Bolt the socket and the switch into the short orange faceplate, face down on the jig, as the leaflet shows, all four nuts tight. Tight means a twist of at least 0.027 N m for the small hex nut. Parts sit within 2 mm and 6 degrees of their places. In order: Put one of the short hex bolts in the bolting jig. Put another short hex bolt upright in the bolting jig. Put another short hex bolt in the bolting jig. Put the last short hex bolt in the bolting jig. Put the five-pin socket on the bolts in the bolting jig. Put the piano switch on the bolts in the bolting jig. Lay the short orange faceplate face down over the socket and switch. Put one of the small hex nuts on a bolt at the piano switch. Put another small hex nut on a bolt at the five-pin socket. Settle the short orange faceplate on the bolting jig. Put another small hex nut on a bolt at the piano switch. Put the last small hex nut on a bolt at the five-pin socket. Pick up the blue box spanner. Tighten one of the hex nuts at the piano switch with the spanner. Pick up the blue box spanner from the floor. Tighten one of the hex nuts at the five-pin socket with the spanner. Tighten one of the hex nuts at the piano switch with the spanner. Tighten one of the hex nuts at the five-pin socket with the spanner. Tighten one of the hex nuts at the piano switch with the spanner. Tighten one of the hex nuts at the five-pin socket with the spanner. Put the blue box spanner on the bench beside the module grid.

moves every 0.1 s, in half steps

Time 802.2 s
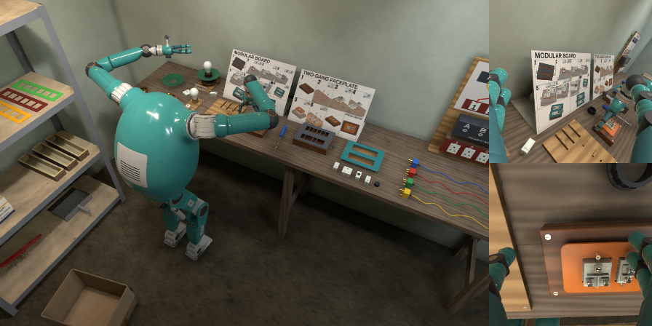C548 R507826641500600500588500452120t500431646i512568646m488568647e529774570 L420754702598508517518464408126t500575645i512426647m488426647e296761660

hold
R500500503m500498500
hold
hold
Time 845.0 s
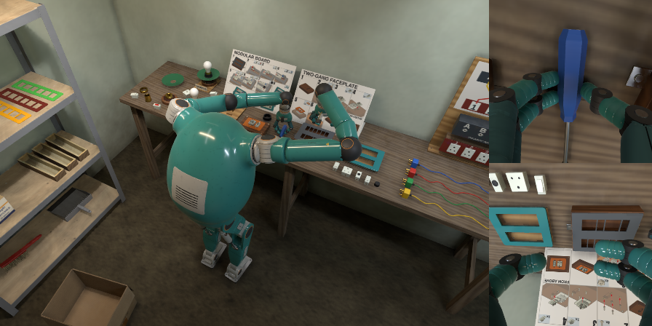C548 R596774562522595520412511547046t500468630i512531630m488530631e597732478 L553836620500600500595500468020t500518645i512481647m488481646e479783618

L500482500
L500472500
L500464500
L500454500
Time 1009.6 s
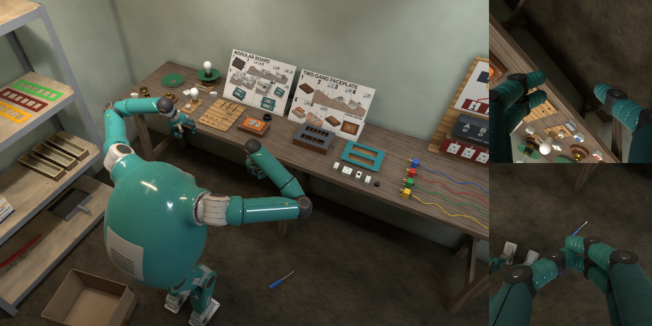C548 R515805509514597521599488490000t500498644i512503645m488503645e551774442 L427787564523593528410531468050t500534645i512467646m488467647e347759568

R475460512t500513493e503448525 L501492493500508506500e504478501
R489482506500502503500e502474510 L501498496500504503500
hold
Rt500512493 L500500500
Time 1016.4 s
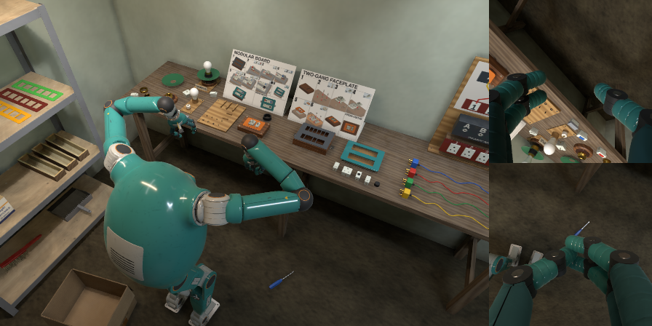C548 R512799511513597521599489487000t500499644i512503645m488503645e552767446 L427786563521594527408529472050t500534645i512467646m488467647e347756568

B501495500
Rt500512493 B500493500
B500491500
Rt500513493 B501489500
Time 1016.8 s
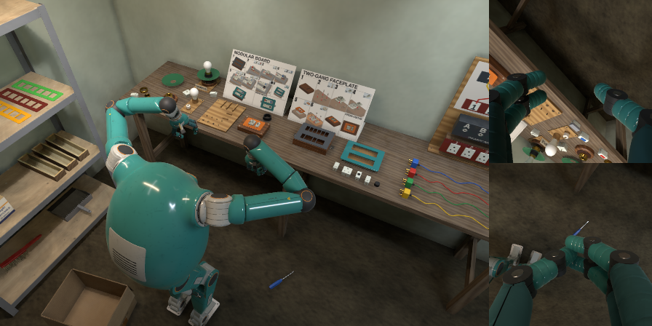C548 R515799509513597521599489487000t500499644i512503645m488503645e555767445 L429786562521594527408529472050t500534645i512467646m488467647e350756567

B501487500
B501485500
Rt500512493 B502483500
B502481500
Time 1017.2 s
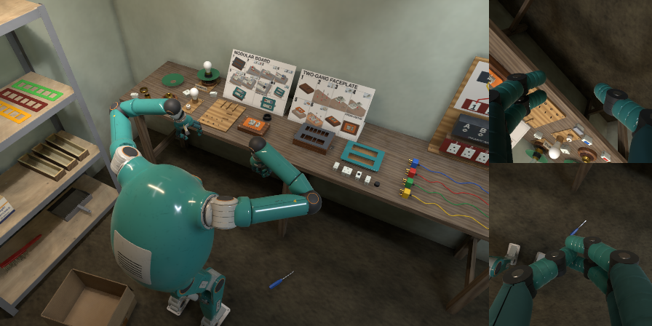C548 R521799507513597521599489487000t500499644i512503645m488503645e560767442 L435786559521594527408529472050t500534645i512467646m488467647e356756564

B501479500
Rt500513493 B501477500
B502475499
B502473499
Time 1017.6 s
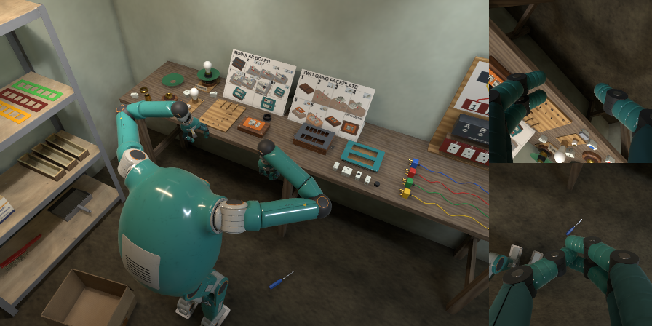C548 R529799502513597521599489487000t500499644i512503645m488503645e569767437 L444786555521594527408529472050t500534645i512467646m488467647e365756559

B502472500
B503471500
B503469500
B503468500
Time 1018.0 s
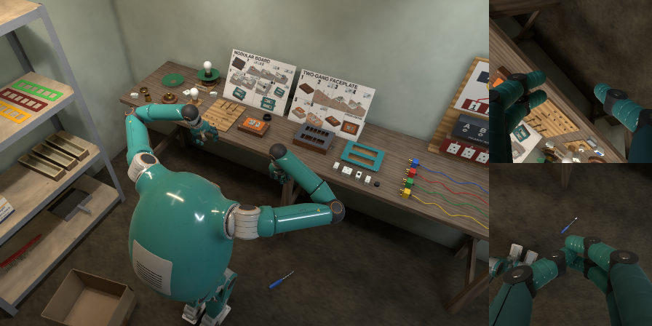C548 R539799497513597521599489487000t500499644i512503645m488503645e581767431 L454786550521594527408529472050t500534645i512467646m488467647e376756554

B502467500
B502465500
B503464500
B503463499
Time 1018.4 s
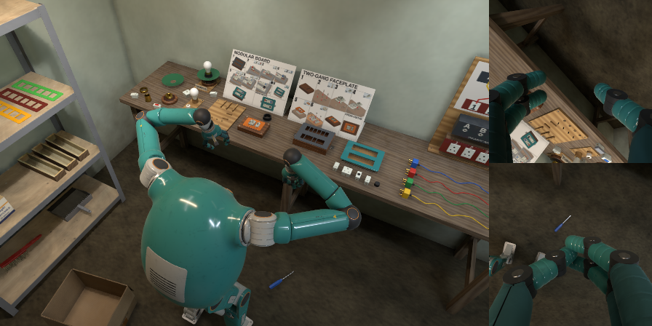C548 R554799489513597521599489487000t500499644i512503645m488503645e594767424 L469786542521594527408529472050t500534645i512467646m488467647e390756547

B503462499
B503462500
B503462500
B503461500
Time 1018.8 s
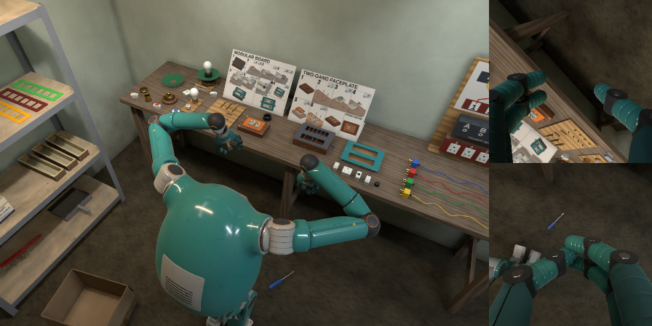C548 R570799481513597521599489487000t500499644i512503645m488503645e609767416 L484786534521594527408529472050t500534645i512467646m488467647e405756539

B503460500
B503459500
B503459499
B503460499
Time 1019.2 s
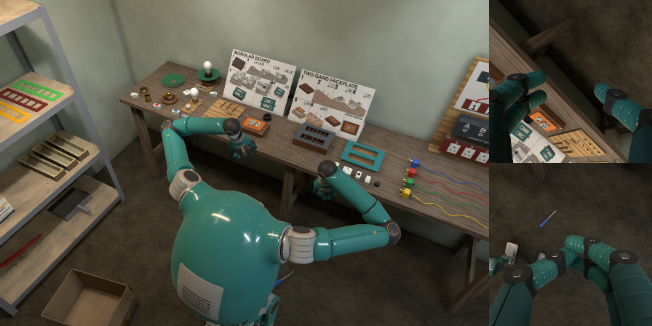C548 R586799473513597521599489487000t500499644i512503645m488503645e625767408 L500786526521594527408529472050t500534645i512467646m488467647e421756531

B503460500
B503460500
B503460500
B503461500
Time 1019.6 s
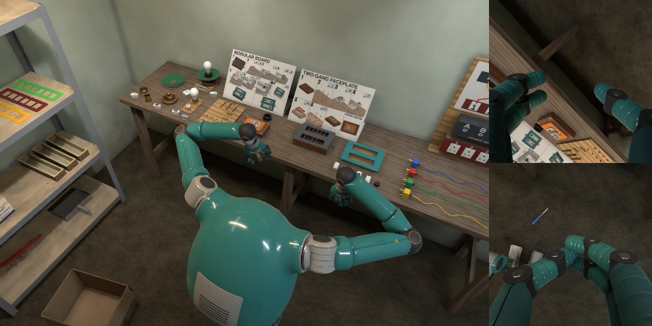C548 R601799465513597521599489487000t500499644i512503645m488503645e641767400 L516786518521594527408529472050t500534645i512467646m488467647e437756523

B503461500
B503462499
B503463499
B503463500
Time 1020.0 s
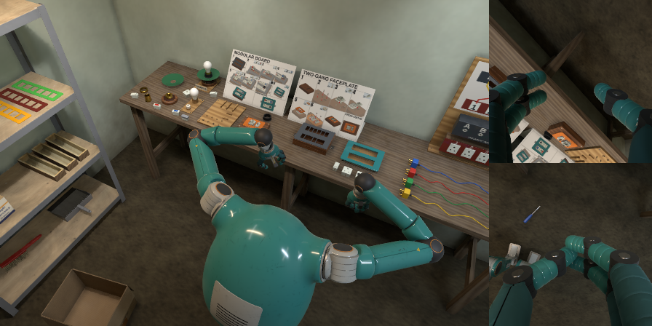C548 R616799457513597521599489487000t500499644i512503645m488503645e655767392 L531786510521594527408529473050t500534645i512467646m488467647e452756516

B503464500
B503465500
B503466500
B503468500
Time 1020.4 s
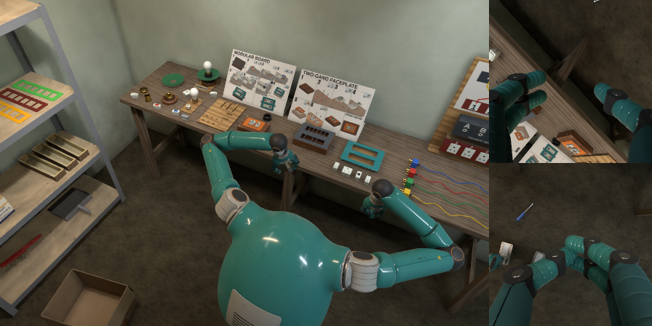C548 R628799451513597521599489487000t500499644i512503645m488503645e669767385 L543786504521594527408529473050t500534645i512467646m488467647e465756509

B502469500
B502471500
B502472500
B502474499
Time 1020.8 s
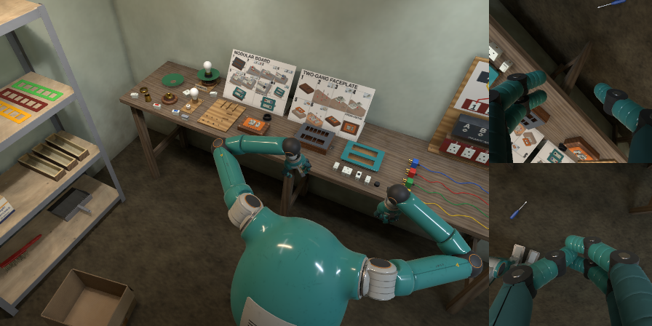C548 R640799445513597521599489487000t500499644i512503645m488503645e681767379 L555786498521594527408529473050t500534645i512467646m488467647e477756503

B502475499
B502477500
B502479500
B501481500
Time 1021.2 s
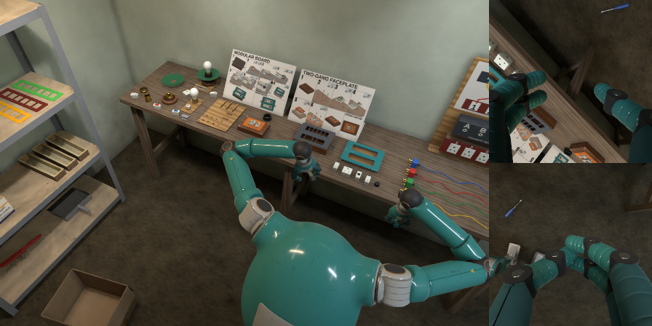C548 R650799440513597521599489487000t500499644i512503645m488503645e690767374 L565786493521594527408529473050t500534645i512467646m488467647e486756498

B501483500
B501485500
B501487500
B501489500
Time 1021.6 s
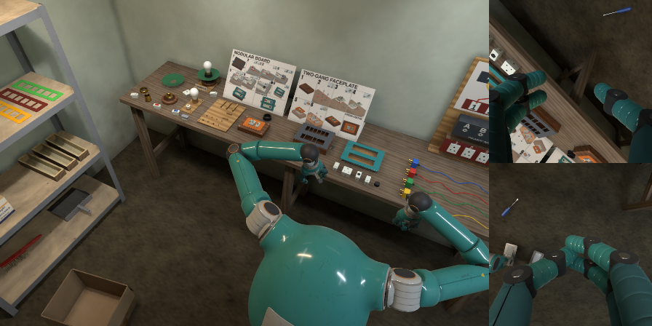C548 R657799436513597521599489487000t500499644i512503645m488503645e696767371 L572786489521594527408529473050t500534645i512467646m488467647e492756495

B501491500
B501493500
B500495500
hold
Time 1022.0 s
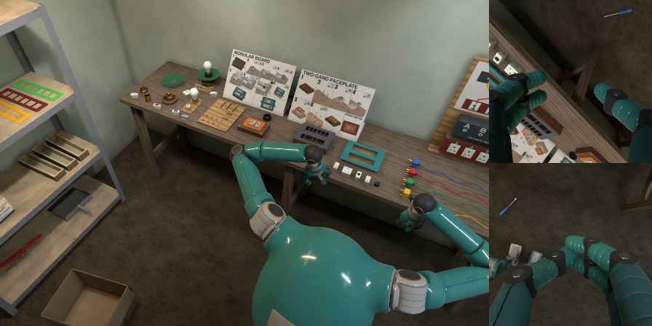C548 R660799435513597521599489487000t500499644i512503645m488503645e699767370 L575786488521594527408529473050t500534645i512467646m488467647e495756493

hold
hold
hold
hold
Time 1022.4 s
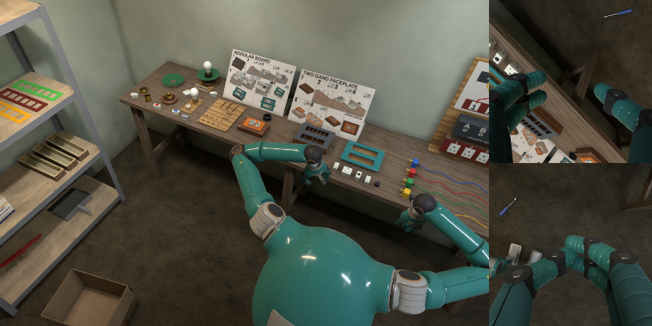C548 R660799435513597521599489487000t500499644i512503645m488503645e699767369 L574786488521594527408529473050t500534645i512467646m488467647e495756493

hold
hold
hold
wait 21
R503500500500498500500t500512493 L496514499500504503500t500504500i500496500m500497500
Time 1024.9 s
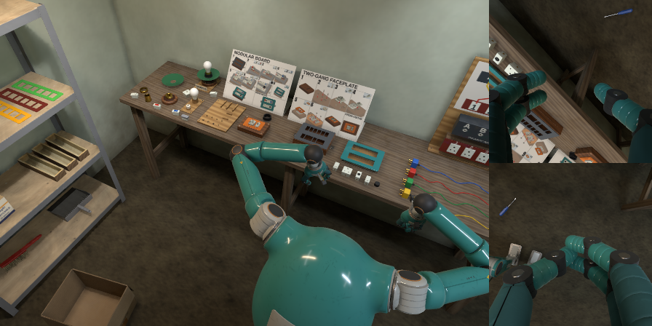C548 R660799434513597521599489487000t500499644i512503645m488503645e699767369 L575786488521594527408529473050t500534645i512467646m488467647e495756493

R508502500499494499500t500504497i500498498m500498498e504484490 L491532497500510503500t500505500i500495500m500495500
R516504501497488497500t500486501i500514501m500514501e505472483 L484560496500518506500
R520502502497484497500t500473502i500521501m500521501e505478480 L479584493502526510500
R524502501497480497500t500475502i500526501m500526501 L474600492503532511500m500499500
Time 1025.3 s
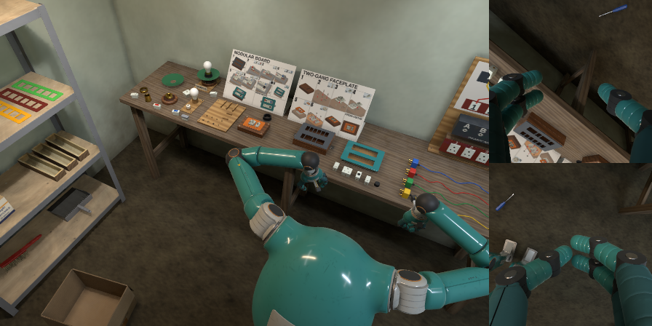C548 R663800435513597521599488495008t500488645i512512646m488512646e700763366 L572799487520595525404524485059t500539645i512463646m488462647e490761491

R527506501496478496500t500480501 L474610492500534511500
R527504501496478496500 L472610492500534511500
R527504501496480496500i500504500m500504500 L472610492500534511500
R527504501496478496500 L473610491500536511500
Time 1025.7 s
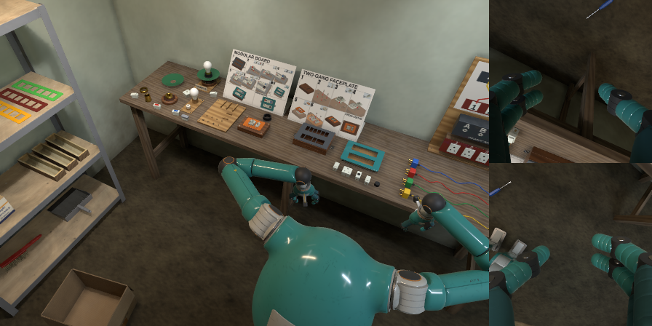C548 R668801435512597519598485511045t500468646i512530646m488530646e700762363 L565823485517596520402515510060t500539645i512462646m488462647e482770487

R527506501496478496500 L473612491500536508500
R528506499496478496500 L473612491500536508500
R528504502496478496500 L473610491500536508500
R527504501496478496500 L474610492500534508500
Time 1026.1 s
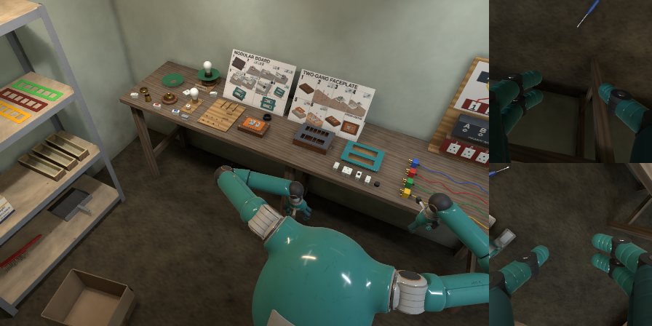C548 R674802435512598518594483528046t500468646i512530646m488530646e701762360 L559848483515598515408508537060t500539645i512462646m488462647e478779483

R527506501496480496500 L473612494500534508500
R527506501496480496500 L472612492500536508500
R527504501496478496500 L473612491499536507500
R527504501496478496500 L474612492499536507500
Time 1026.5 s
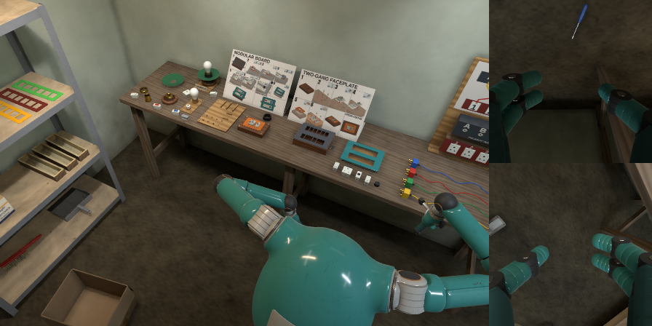C548 R680803435512598517588482544046t500468646i512530646m488530646e701761357 L553873482512599511420503560060t500539645i512462646m488462647e477788479

R527504501496478496500 L474610492499536507500
R526504502497480497500 L474604492499534507500e517536491
R524504501497482497500 L477594492499530504500e518532492
R517504500498486496500 L484566496500522503500
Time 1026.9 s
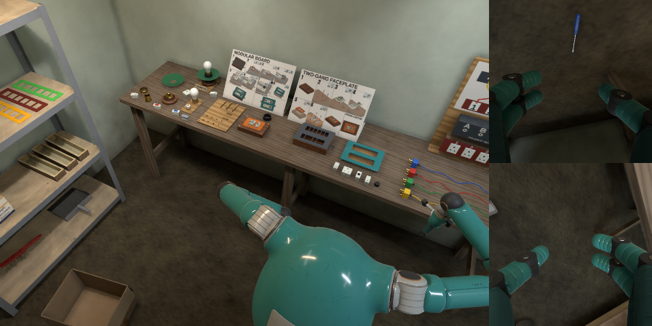C548 R686804435511598516580481557046t500468646i512530646m488530646e701761356 L547896480509599506438501579060t500539645i512462646m488462647e480796477

R510502501500492497500 L489540497500514503500
R504500501 L496518499
L499506499
L500500500500500500500
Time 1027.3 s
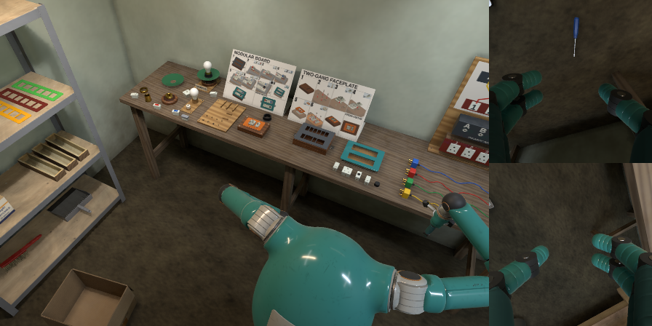C548 R687804436512598516577480560046t500468646i512530646m488530646e701761355 L546901480508599506443500582060t500539645i512462646m488462647e482799476

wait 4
R499500499
hold
R499500499
hold
hold
hold
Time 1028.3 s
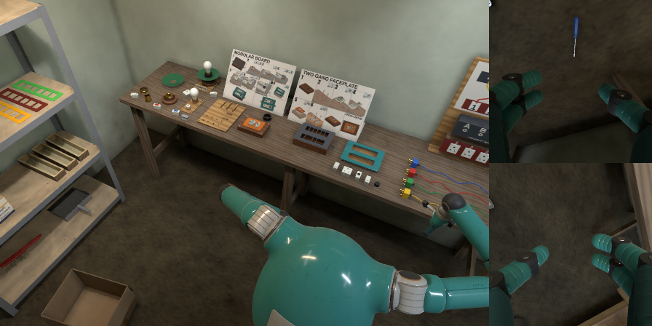C548 R687804435512598516577480560046t500468646i512530646m488530646e701761355 L546901480508599506443500582060t500539645i512462646m488462647e482799476

R500506500499500501500 L499506499
R500516500e504516504 L498514496499500501500e499514501
R500524500e506528506 L497522494e497524503
R500528500e507536507 L498526496e494530506
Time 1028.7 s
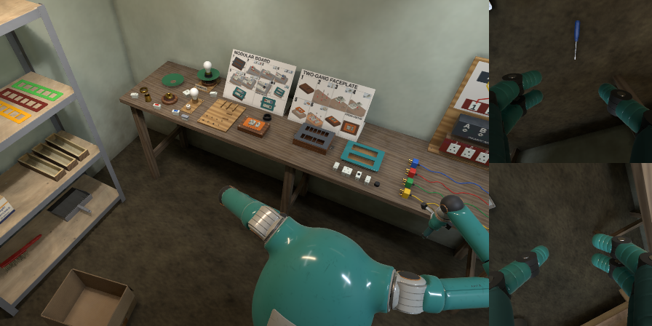C548 R687809435511598516577482560046t500468646i512531646m488530646e702764356 L545905478508600505443500582060t500539645i512462646m488462647e482802476

R500528500500500500500e509538505 L500528500500500500500e494534506
R500538500e510546507 L499536499e494542506
R501540499e509550505 L500540500e496546507
R500544500500500500500e507552504 L501546501e497548506
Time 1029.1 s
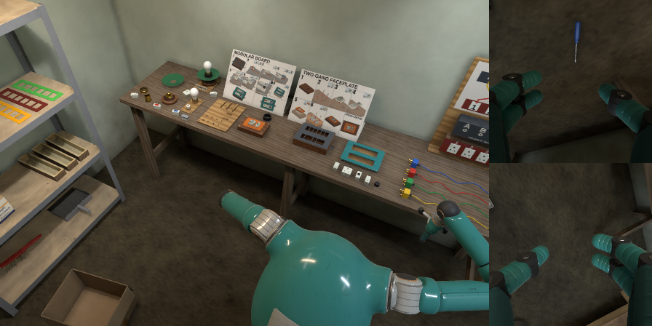C548 R687818435511598515578482561046t500468646i512531646m488530646e703774357 L545914478507600504444501583060t500539645i512462646m488462647e481811477

R500550500e507552504 L501552501e499552501
R500546500e506548503 L500548503e499548501
R500540500e506544503 L500540500e497542503
R500536500e504540504 L501536501e496538504
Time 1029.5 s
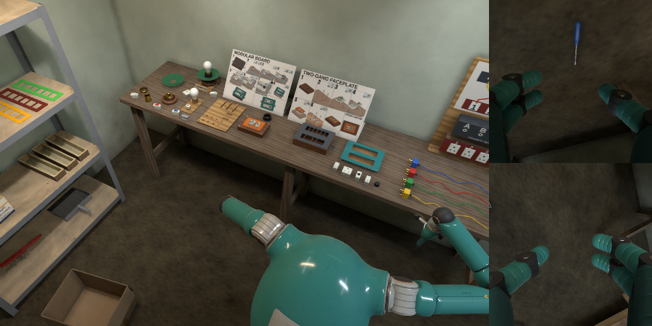C548 R687827435511598515578482561046t500468646i512531646m488530646e705785357 L545924478507600504444500583060t500539645i512462646m488462647e481821478

R500538500e504542504 L501538501e497540503
R500538500e503542503 L501536501e497540503
R500536500e503540503 L501536501e497538503
R500536500e503538503 L500536503e497538503
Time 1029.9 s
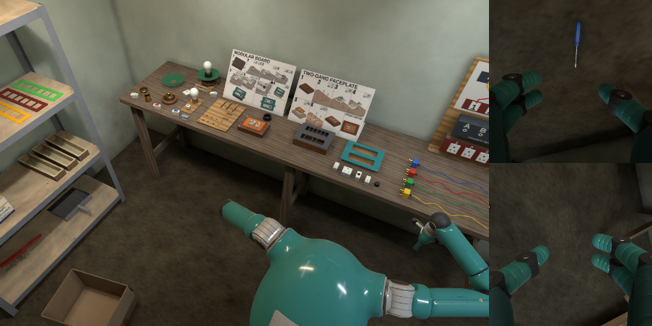C548 R687835435511598515578482561046t500468646i512531646m488530646e705794358 L545931478507600504444501583060t500539645i512462646m488462647e480830479

R500540500e504540501 L500540503e499540501
R500538500e503540503 L500540500e499540501
R500540500e504542501 L500542500e499540501
R500540500e503542503 L500540500e497540500
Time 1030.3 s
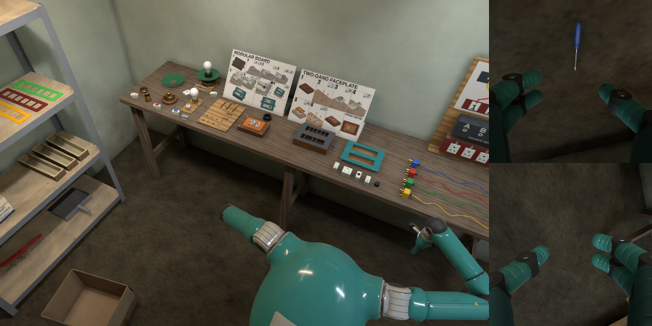C548 R687844435511598515578482561046t500468646i512530646m488530646e706803358 L545941479507600505444500583060t500539645i512462646m488462647e480839479

R501540501e504540501 L500538500e497540500
R501542501e504540501 L500542500e499540501
R500542500e504540501 L500544500e499542501
R500540500e504540501 L500540500501500499500e499540501
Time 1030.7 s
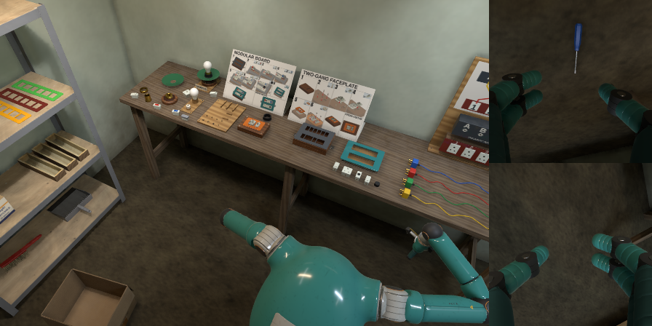C548 R687853435511598515578482561046t500468646i512531646m488530646e707811358 L545950479507600505444500583060t500539645i512462646m488462647e480848479

R500540500e504540501 L500538500e499538501
R500540500e504538501 L500538500e500540503
R500542500e504540501 L500544500e500544503
R499546501e506544503 L501546501e500546503
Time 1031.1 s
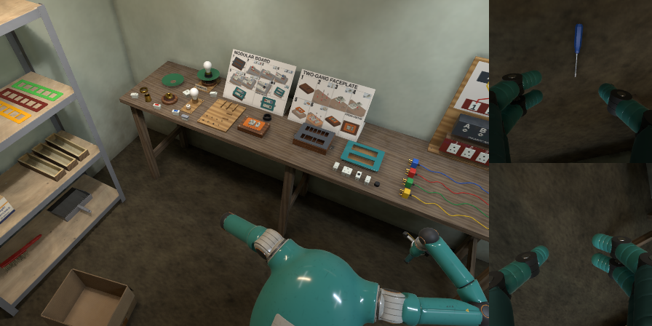C548 R687862435511598515578482561046t500468646i512531646m488530646e708820359 L545959479508600505444500583060t500539645i512462646m488462647e480857480

R500544500e506544503 L501542501e500544503
R501542501e504542501 L500542500e500544503
R501540501e506538503 L499540499e499542504
R500542500e506540503 L500542500e499542504
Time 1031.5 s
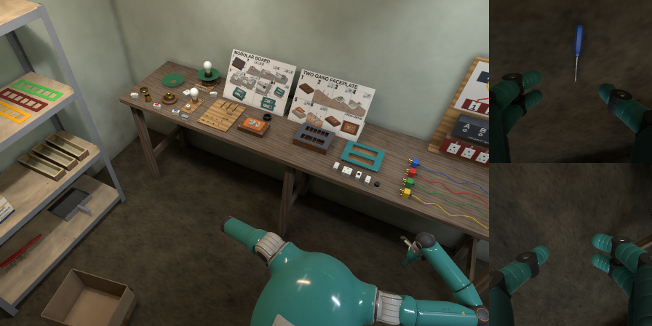C548 R687871435511598515578482561046t500468646i512530646m488530646e709829359 L545967479508600505444500583060t500539645i512462646m488462647e480867481

R500542500e506540503 L501542501e499542504
R500538500e506538503 L501538501e499540504
R500538500e506536503 L500538500e497540506
R500540500e506538503 L500542500e497542506
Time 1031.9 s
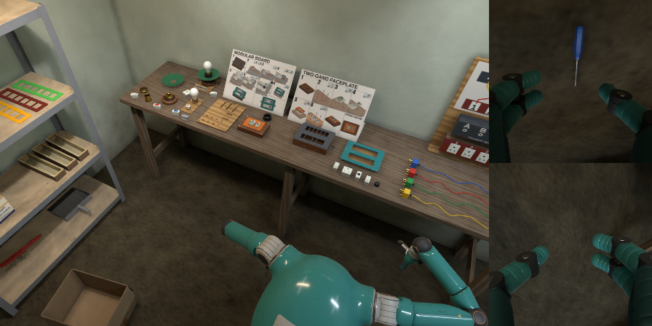C548 R687880435511598515578482561046t500468646i512530646m488530646e710838360 L545977479508600505444500583060t500539645i512462646m488462647e480876482

R500540500e506540503 L500540500e497542506
R500538500e506538503 L501538501e497540506
R500538500e504534501 L501538501e499540507
R500538500e506534500 L499538501e497540506
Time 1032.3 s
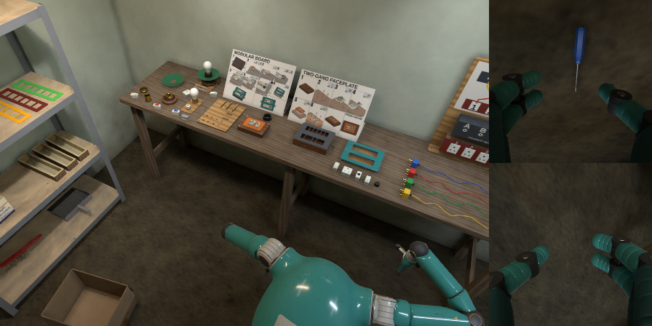C548 R687889435511598515578482561046t500468646i512530646m488530646e711846360 L546985479508600505444500583060t500539645i512462646m488462647e480885483

R500536500e506534500 L499536501e497540506
R500536500501500499500e506532500 L501536501500498500500e497540506
R500536500e506530500 L501536501e497540506
R499530499e504528501 L500530500e496536507
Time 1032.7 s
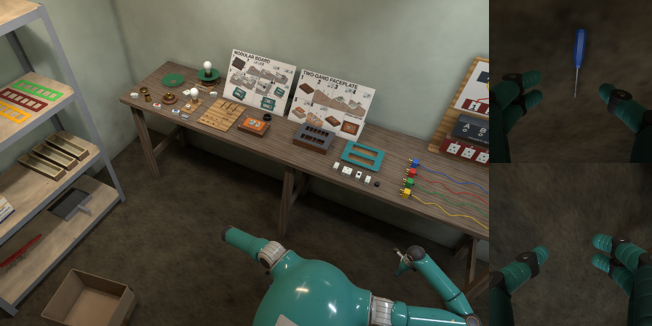C548 R687897435512598516577481560046t500468646i512531646m488530646e712853360 L546993479508600505443500582060t500539645i512462646m488462647e479894484

R500522500e504522501 L500522500e496528507
R500516500e503514500 L501516501e497520503
R500510500 L500512500501500499500e499512499
L500506500e499504499
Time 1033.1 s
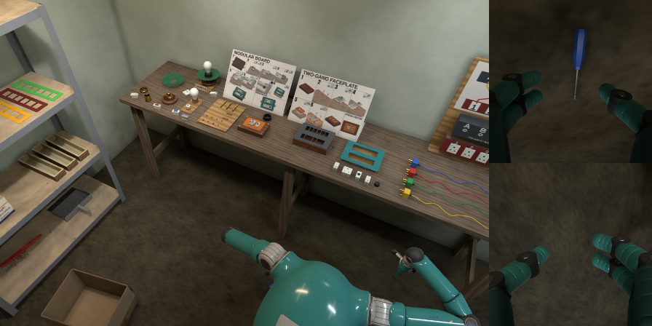C548 R687899435512598516577481560046t500468646i512531646m488530646e713856360 L546996479508599506443500582060t500539645i512462646m488462647e479898485

L500502500e499502499
hold
hold
L500502500t500499500i500501500m500501500
L501512501499500501500t500495500i500505500m500505500
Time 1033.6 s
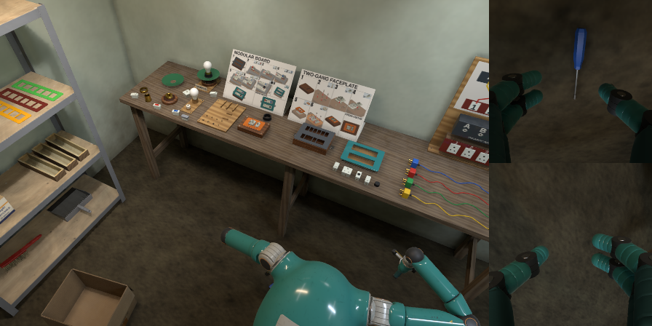C548 R687899435512598516577481560046t500468646i512531646m488530646e713856360 L546996480508599506443500582059t500539645i512463646m488462647e478899485

L500524503
L500546508497500503500t500495500i500505500m500505500
L500566511497502506500i500502500m500502500
L502578513496502507500t500489498i500509499m500509499
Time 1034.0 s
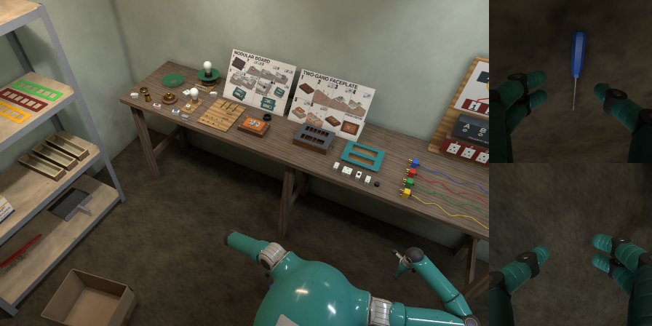C548 R687899435512598516577481560046t500468646i512531646m488530646e713856360 L546999481505600503444500583049t500533645i512467646m488467647e482904484

L500582514496500507500t500496500i500503500m500503500
L499580513496500507500t500488497i500509498m500510498
L500572511497500506500t500504501i500498500m500498500
L500552508497500503500i500497501
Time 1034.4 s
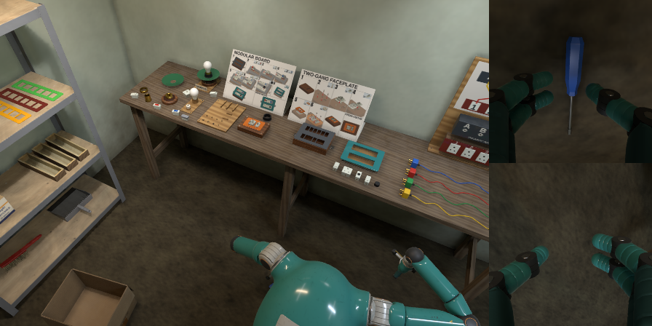C548 R687899435512598516577481560046t500468646i512531646m488530646e713856360 L545999484501600500444500583036t500527644i512473646m488473646e490914482

L500532506497500503500m500495501
L500514503
Li500499500
L499500501
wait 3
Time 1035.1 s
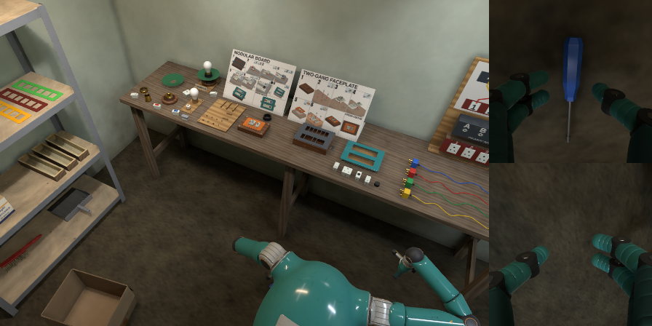C548 R687899435512598516577481560046t500468646i512531646m488530646e713856360 L545999485500600499444500583045t500532645i512469647m488470646e493916482

L506518506t500499500i500501500m500501500
L510536510
L510542507
R499500499 L503540503
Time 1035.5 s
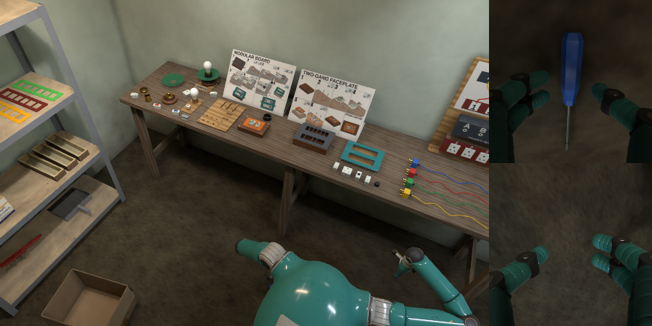C548 R687899435512598516577481560046t500468646i512531646m488530646e713856360 L547999486500600499444500583044t500531645i512470647m488470646e497920480

L503534500
R500500500 L501528499
L500520500
L499512499
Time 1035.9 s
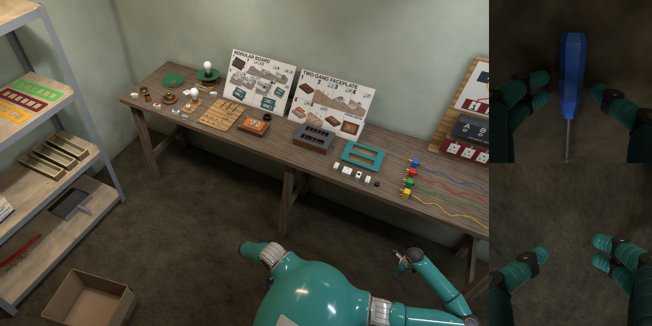C548 R687899435512598516577481560046t500468646i512531646m488530646e713856360 L547999486500600499444500583043t500531645i512470647m488470646e501923478

L500506500
hold
hold
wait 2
L500502500t500496500i500504500m500504500
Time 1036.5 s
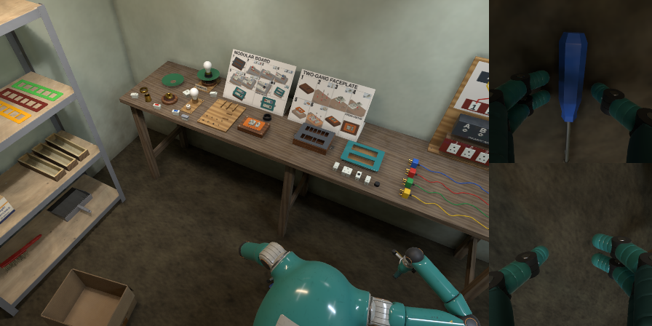C548 R687899435512598516577481560046t500468646i512531646m488530646e713856360 L547999486500600499444500583043t500531645i512470647m488470646e502923478

Lt500495500i500505500m500505500
Lt500495500i500505500
Lt500495500i500505500m500505500
Lt500495500i500505500m500505500
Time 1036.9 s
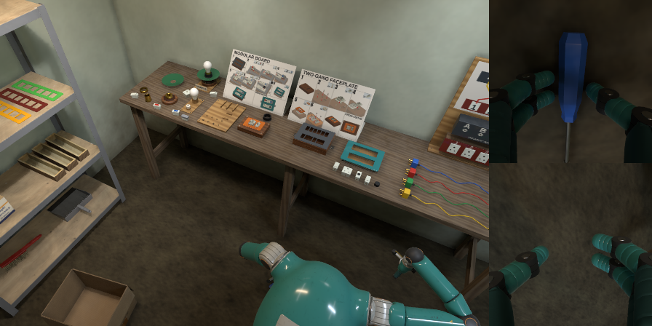C548 R687899435512598516577481560046t500468646i512531646m488530646e713856360 L547999486500600499444500583031t500524645i512476647m488476646e502924478

Lt500495500i500505500
Lt500495500i500505500m500505500
Lt500495500i500505500m500505500
Lt500499500i500505500
Lt500496498i500503499m500503499
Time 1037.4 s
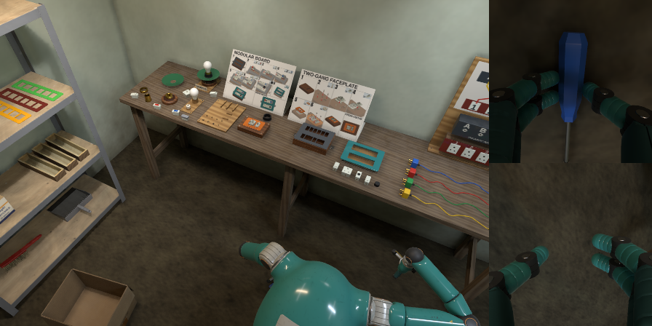C548 R687899435512598516577481560046t500468646i512531646m488530646e713856360 L547999486500600499444500583023t500521646i512481647m488481647e502924478

Lt500487495i500509497m500508497
Lt500479491i500514494m500514495
Lt500478490i500516493m500515494
Lt500479491i500517494m500516494
